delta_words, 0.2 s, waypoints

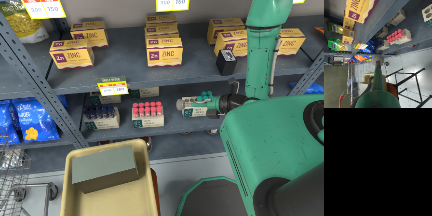R 68 577 462, -74 53 42, 60 80 4, 40. Camera 1480, 0 79 61, 100 0 0

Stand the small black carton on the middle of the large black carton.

R right 30 up 7 away 35 cw 9
